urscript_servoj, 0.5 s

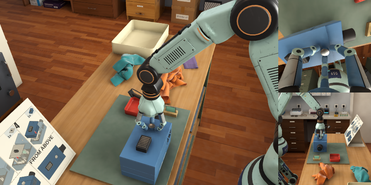R joints -1 16 114 -1 42 132, 418 7 949, -1 0 -100, -65 -76 1, 30, tips 0 -23 147, 20 12 147, -20 12 147. Torso joints 265. Base. Camera 136 634 1679, 36 -68 -64, -89 -45 -2
servoj([-0.0187, 0.2862, 1.9827, -0.0104, 0.7355, 2.2987])
rq_move(201)
set_thumb([0.000, -0.023, 0.147])
set_index([0.020, 0.012, 0.147])
set_middle([-0.020, 0.012, 0.147])
set_torso([0.265])
set_base([0.000, 0.000, 0.0000])

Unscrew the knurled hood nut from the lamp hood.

servoj([-0.0180, 0.2837, 1.9870, -0.0106, 0.7294, 2.7214])
rq_move(242)
set_thumb([0.000, -0.015, 0.145])
set_index([0.011, 0.007, 0.144])
set_middle([-0.012, 0.007, 0.144])
